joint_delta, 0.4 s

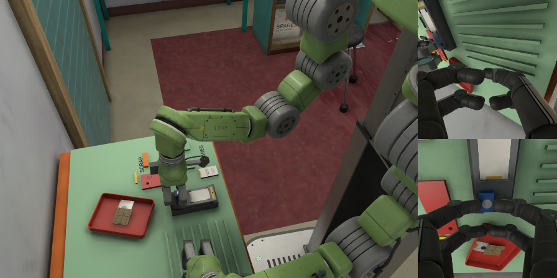R joints -19 -18 54 80 120 146 48, 449 -77 880, 8 1 -100, -4 100 0, 12, tips 19 -14 130, 18 14 131, -18 8 128, -18 -8 128. L joints 18 -26 48 93 96 -140 -43, 430 141 911, 20 -61 -77, 16 79 -59, 0, tips 0 0 147, 18 -11 108, -18 -11 109, -18 11 109. Torso joints 716. Base. Camera 434 463 1664, -11 -67 -73, -98 18 -2

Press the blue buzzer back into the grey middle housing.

R501505474510519477518488t500504498i500494497m500500500r500500500 L500500500500500500500501t501500500i500500500m500500500r500500500 B500500500
